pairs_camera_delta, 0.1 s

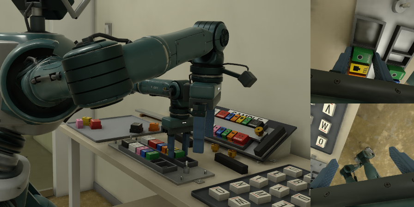R 101 73 796, -3 98 20, -29 18 -94, 110. L 74 161 1248, -3 98 19, -83 8 -55, 47. Base. Camera 435, 3 -98 -19

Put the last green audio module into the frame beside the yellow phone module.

R: position x=+0 y=+0 z=+0 | L: position x=+0 y=-7 z=-1 rotation rx=+0.0 ry=+0.0 rz=+0.0 | base forward=+0 left=+0 turn_left=+0.0
